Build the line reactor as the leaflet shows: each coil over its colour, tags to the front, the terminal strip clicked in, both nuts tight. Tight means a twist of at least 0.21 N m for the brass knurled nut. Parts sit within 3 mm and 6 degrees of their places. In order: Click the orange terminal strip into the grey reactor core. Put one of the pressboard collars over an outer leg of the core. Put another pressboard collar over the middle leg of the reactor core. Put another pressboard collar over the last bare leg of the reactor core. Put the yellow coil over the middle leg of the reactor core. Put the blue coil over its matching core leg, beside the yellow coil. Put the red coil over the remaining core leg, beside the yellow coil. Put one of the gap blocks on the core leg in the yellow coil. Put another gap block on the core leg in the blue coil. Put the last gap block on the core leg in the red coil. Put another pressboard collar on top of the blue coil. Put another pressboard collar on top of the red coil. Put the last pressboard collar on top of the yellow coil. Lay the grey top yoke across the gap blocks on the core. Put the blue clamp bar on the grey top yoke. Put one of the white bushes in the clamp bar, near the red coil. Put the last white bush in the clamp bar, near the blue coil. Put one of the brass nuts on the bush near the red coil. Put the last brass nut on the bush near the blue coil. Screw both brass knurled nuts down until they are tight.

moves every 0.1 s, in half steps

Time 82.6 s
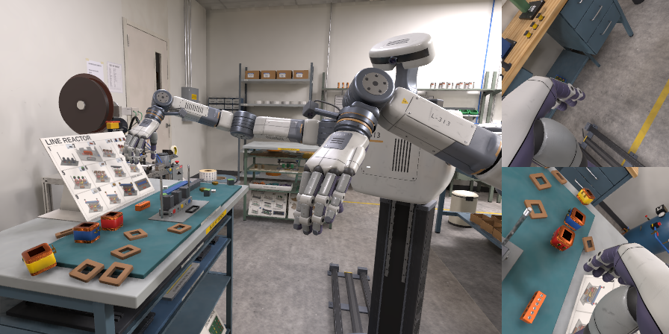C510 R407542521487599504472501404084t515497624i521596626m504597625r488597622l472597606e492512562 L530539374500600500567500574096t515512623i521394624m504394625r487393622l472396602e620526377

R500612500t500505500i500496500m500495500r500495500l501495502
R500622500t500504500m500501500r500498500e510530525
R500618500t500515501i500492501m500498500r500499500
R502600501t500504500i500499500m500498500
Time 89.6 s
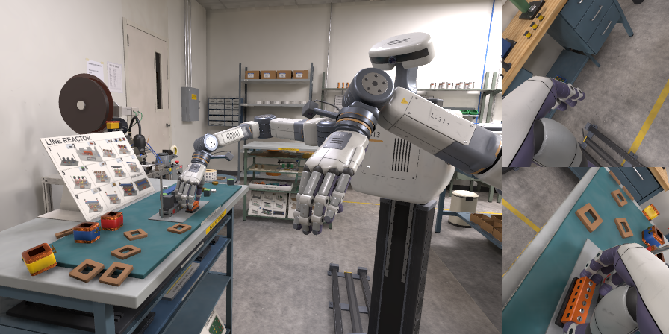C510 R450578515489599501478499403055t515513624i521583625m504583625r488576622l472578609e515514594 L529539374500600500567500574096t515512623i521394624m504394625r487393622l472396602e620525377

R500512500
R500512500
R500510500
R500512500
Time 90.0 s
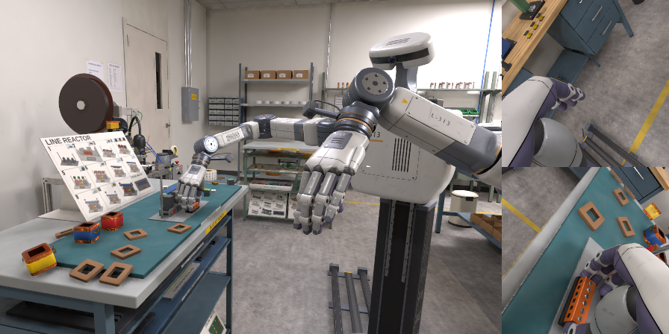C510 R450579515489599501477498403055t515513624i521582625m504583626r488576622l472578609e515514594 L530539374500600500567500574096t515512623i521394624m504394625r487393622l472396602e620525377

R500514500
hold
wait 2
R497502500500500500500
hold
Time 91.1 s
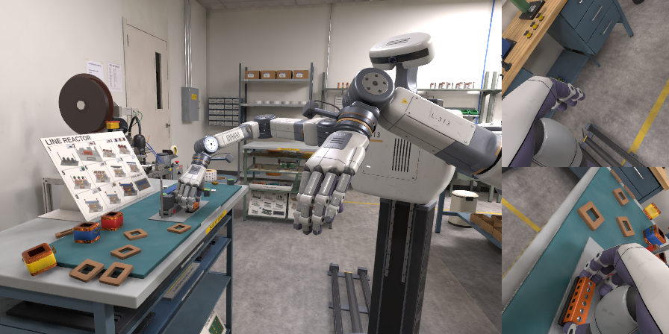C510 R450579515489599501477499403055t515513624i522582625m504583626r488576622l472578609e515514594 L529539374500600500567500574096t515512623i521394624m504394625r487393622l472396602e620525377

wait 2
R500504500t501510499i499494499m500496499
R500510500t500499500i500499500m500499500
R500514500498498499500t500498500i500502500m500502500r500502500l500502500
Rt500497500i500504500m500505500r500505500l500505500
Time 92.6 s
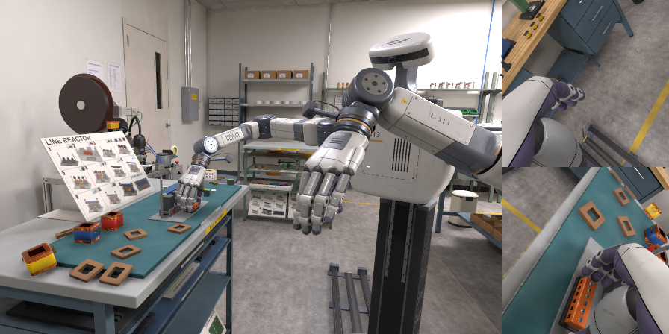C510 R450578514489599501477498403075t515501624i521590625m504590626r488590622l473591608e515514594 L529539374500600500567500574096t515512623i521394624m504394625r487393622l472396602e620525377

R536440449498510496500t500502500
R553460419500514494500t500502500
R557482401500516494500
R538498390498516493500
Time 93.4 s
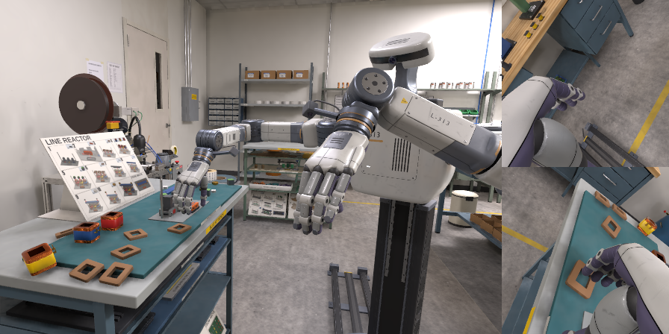C510 R456571481498600500460499409072t515503624i521590625m504590626r488590622l472593608e500519578 L529539374500600500567500574096t515512623i521394624m504394625r487393622l472396602e620525377

R447520440497512497500
R465520464498508499500
Re489502479
hold
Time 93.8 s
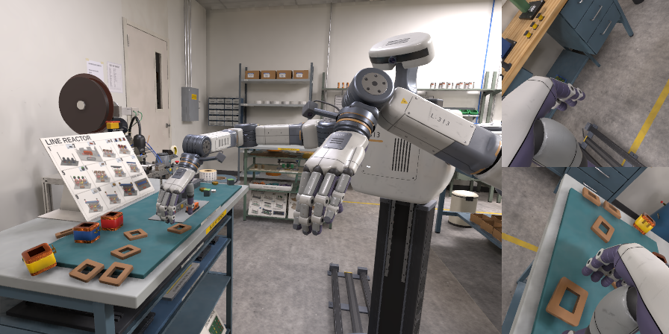C510 R449574472500600500454500411072t515503624i521590625m504590626r488590622l472593608e495522568 L529539374500600500567500574096t515512623i521394624m504394625r487393622l472396602e620525377

hold
hold
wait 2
Rt500499501i500503501m500501500r500499500
R500500500t500494501i501508501m501505500r500484497l501492502
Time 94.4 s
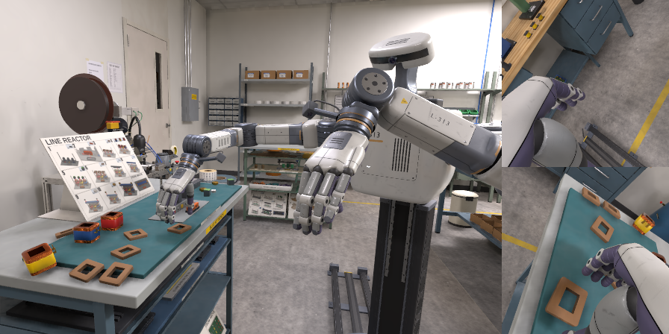C510 R449574472500600500454499411075t515502625i521593626m504591626r488589622l472592608e495521568 L529539374500600500567500574096t515512623i521394624m504394625r487393622l472396602e620525377

Rt500489499i502512499m501510500r501459480l504466499
Rt500488498i502511498m502513500r502454456l507448479
Rt500491498m501510499r502472452l505459455
Rr501491472l502483458
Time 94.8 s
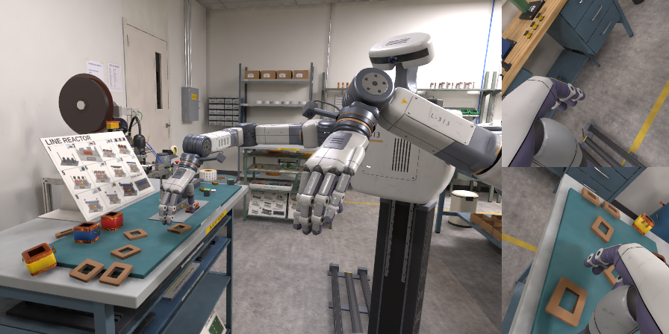C510 R449574472500600500454499411096t515490623i523605624m506604626r489540579l479538585e495521568 L529539374500600500567500574096t515512623i521394624m504394625r487393622l472396602e620525377

Rr501499492l500501476
Rr500500498
Rr500500498l500501497
Rr500501496l500500498
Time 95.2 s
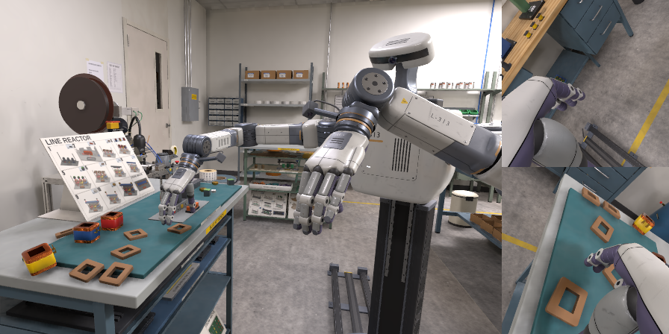C510 R449574472500600500454499411096t515488623i523605624m506606625r490540569l478539561e495521568 L529539374500600500567500574096t515512623i521394624m504394625r487393622l472396602e620525377

hold
Rr500500498
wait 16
Rt500502501i500499501m500498501
R498506499t500517501i500484501m500487500
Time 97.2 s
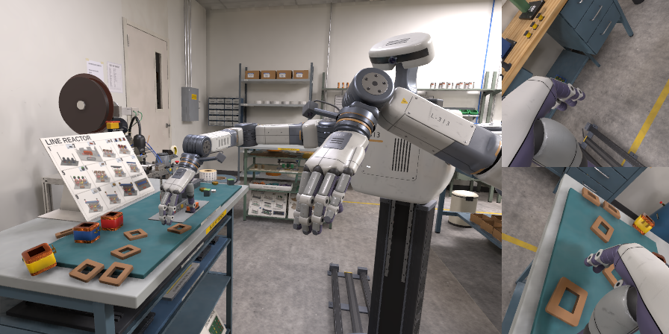C510 R449574472500600500454499411096t515489623i523605625m506604625r490540566l478539560e495521568 L529539374500600500567500574096t515512623i521394624m504394625r487393622l472396602e620525377

R500512497t500517501i500485501
R498518496t500512500i500490500m500488500
R500518494i501500500m500496500
R497520495t501515500i500492500m500489500r500501498l501500498
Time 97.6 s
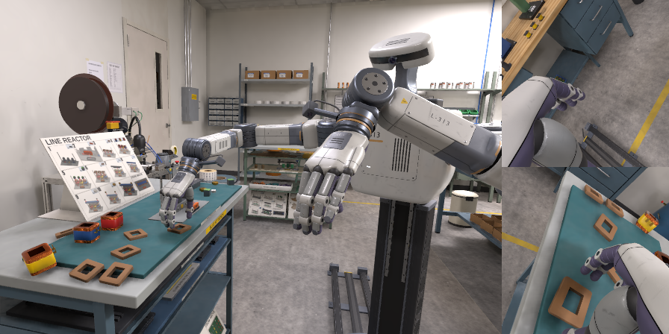C510 R449577471500600500454500411070t515506624i524591626m506590625r490540566l478539559e495522567 L529539374500600500567500574096t515512623i521394624m504394625r487393622l472396602e620525377

R498520496t500501500i500498500m501498500r500501500l501500500
R498518496t500497500
R500516497498500499500m500503500r500500501l500500501
R501514498
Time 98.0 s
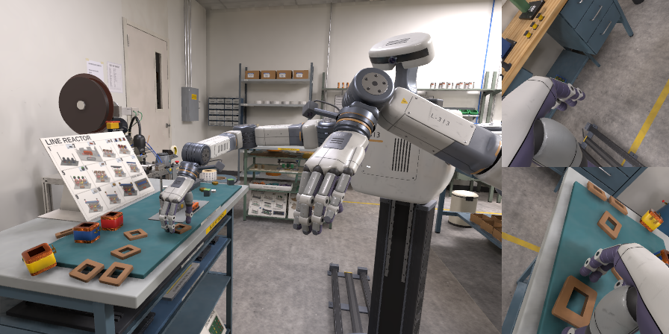C510 R448581471500600499454499411067t515506624i524588626m506588625r490540566l479539559e494523566 L529539374500600500567500574096t515512623i521394624m504394625r487393622l472396602e620525377

R500514500
R500510500t500499500
hold
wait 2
Rt500512500i500490500m500488501
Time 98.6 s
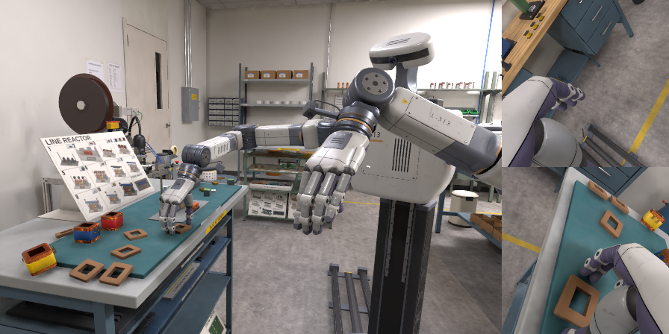C510 R448582470500600499454499411068t515505624i524588626m506588625r490540566l479539559e494523566 L530539374500600500567500574096t515512623i521394624m504394625r487393622l472396602e620525377

hold
Ri500490500m500489500
Rt500503500i500500499m500498499r500500499
Rt500504500i500500499m500499499r500500497l500500498
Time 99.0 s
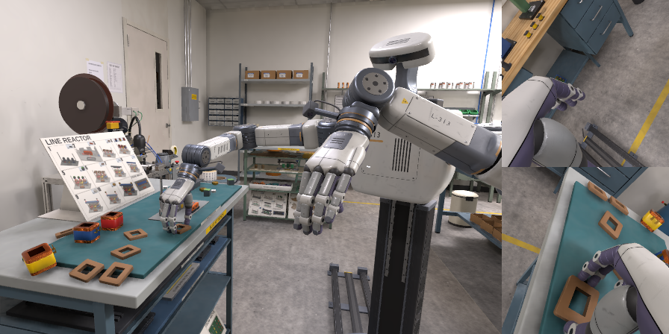C510 R448582470500600499454499411051t515514625i524580626m506580626r490540566l479539559e494523566 L530539374500600500567500574096t515512623i521394624m504394625r487393622l472396602e620525377

Rt501505499i500498499m500498499
Ri500496500m500496499r500500497l501500497
Rr500500497
Rt500505500r500500497l501501498
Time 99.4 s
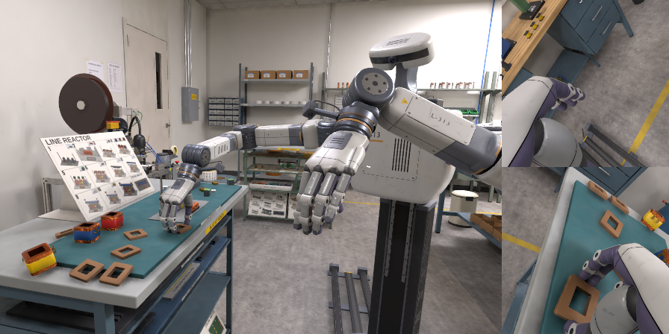C510 R448582470500600499454499411051t515514624i524580625m506580625r490540562l479539556e494523566 L530539374500600500567500574096t515512623i521394624m504394625r487393622l472396602e620525377

R502504501
hold
R499502502m500497500r500501499l500501499
R499502502
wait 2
R499496502500502500500
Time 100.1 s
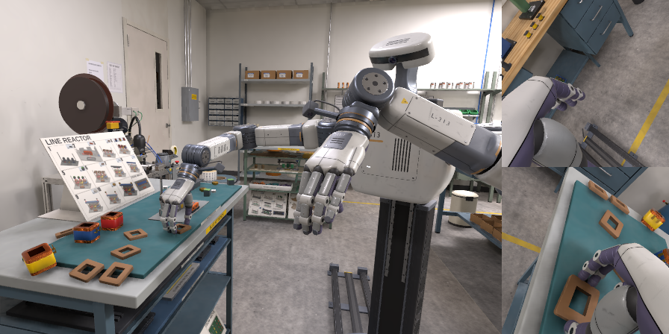C510 R448582470500600499454499411051t515515624i524580625m506580625r490541560l479541554e494523566 L530539374500600500567500574096t515512623i521394624m504394625r487393622l472396602e620525377

R499478502500508500500
R499452502499516502500
R496418507499534502500
R494394516500550500500
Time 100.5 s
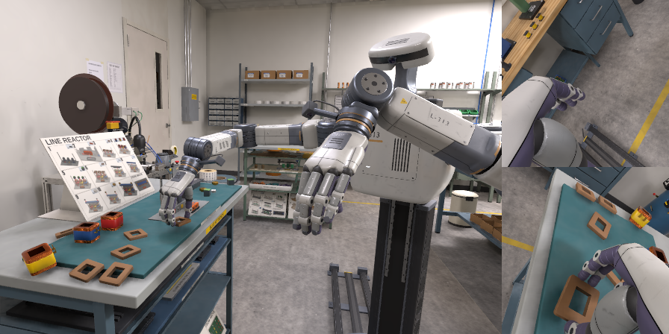C510 R448574471500600499445499416051t515514624i524580625m506580625r490541560l479541554e495522567 L529539374500600500567500574096t515512623i521394624m504394625r487393622l472396602e620525377

R486382528500562500500
R480384538500564500500e499474504
R472386550502566501500e498474499
R470390559502566501500e501474496
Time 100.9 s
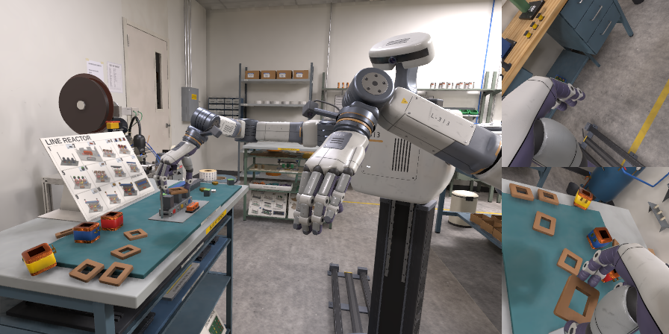C510 R444552478499600498416498446051t515514624i524580625m506580625r490541560l479541554e495517569 L529539374500600500567500574096t515512623i521394624m504394625r487393622l472396602e620525377

R467396564501566498500
R466400569501566498500
R462402573501566498500
R462418573502564501500
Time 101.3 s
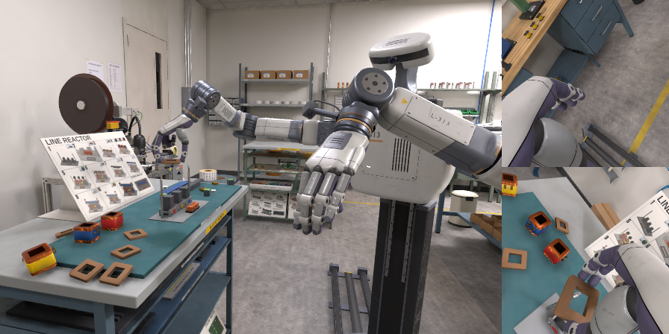C510 R438532491499600499401499486051t515514624i524580625m506580625r490541560l479541554e494513567 L529539374500600500567500574096t515512623i521394624m504394625r487393622l472396602e620525377

R463472572502562501500
R470536561503554500500t501506500i499498500
R478592540501536498500
R490616518
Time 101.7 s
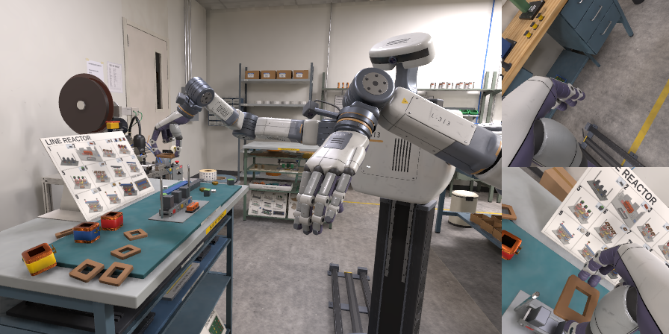C510 R432534502498600499402499522051t515514625i523580625m506580625r490541560l479541554e495514567 L530539374500600500567500574096t515512623i521394624m504394625r487393622l472396602e620525377

R499626504
R502620501
R500602500
R500578500
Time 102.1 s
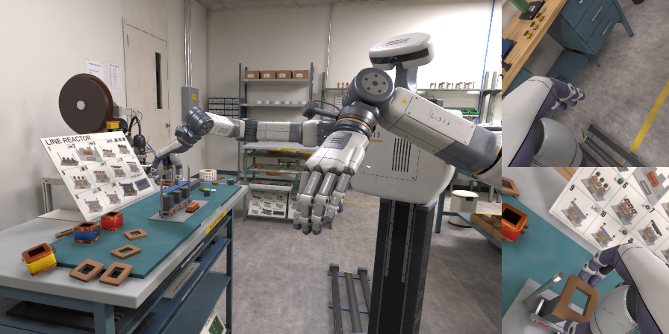C510 R432557503499600499403499523051t515514625i523580625m506580625r490541560l479541554e496518571 L529539374500600500567500574096t515512623i521394624m504394625r487393622l472396602e620525377

R500544500
hold
hold
hold
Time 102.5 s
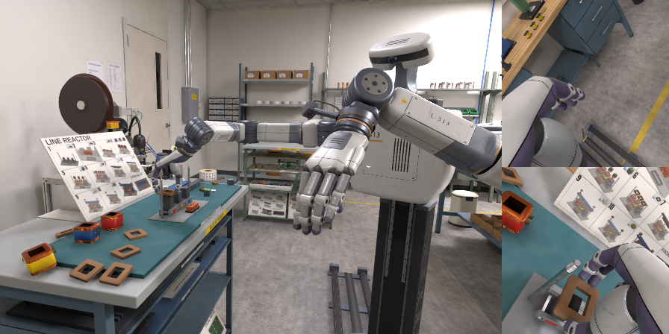C510 R432563503499600499403499523051t515514625i523580625m506580625r490541560l479541554e497519571 L529539374500600500567500574096t515512623i521394624m504394625r487393622l472396602e620525377

hold
hold
R500500497
R501502496501498498500
R501504496503496497500
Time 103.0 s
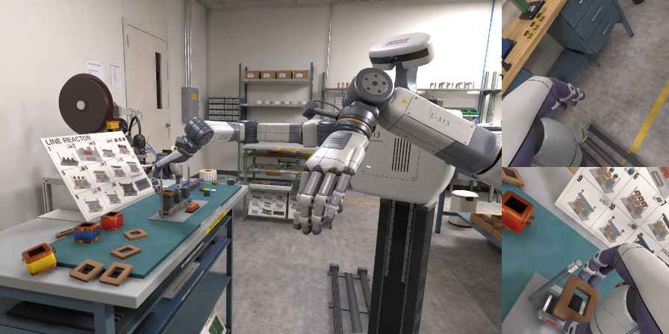C510 R432563502499600500402499522051t515514625i523580625m506580625r490541560l479541554e497519571 L529539374500600500567500574096t515512623i521394624m504394625r487393622l472396602e620525377

hold
R498504499
R500508500
R500510500
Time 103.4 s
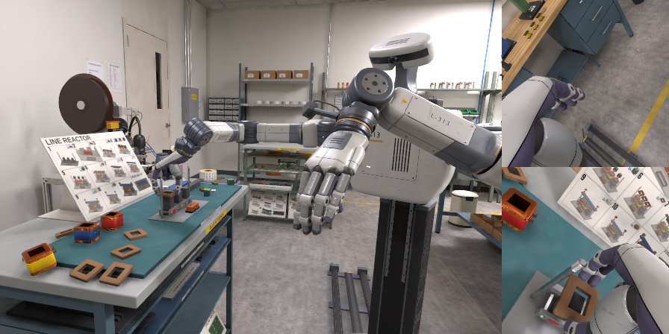C510 R432564502500600500402500521051t515514625i523580625m506580625r490541560l479541554e496519571 L529539374500600500567500574096t515512623i521394624m504394625r487393622l472396602e620525377

R500512500t499505499i500497500m500498500
R500512500
R500514500
R500512500
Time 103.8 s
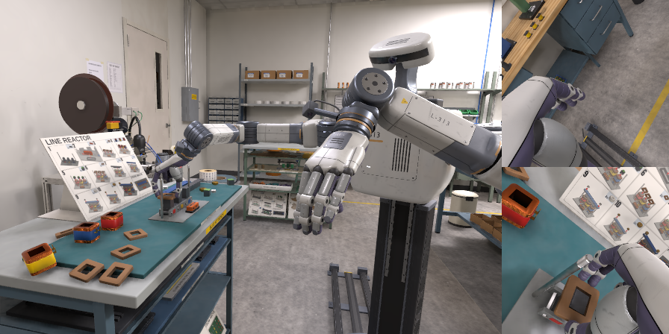C510 R432567502500600501402500521051t514514624i524580626m506580626r490541560l479541554e496519571 L529539374500600500567500574096t515512623i521394624m504394625r487393622l472396602e620525377

R500512500
R500512500e497496497
R500512500e498494499
R500510500
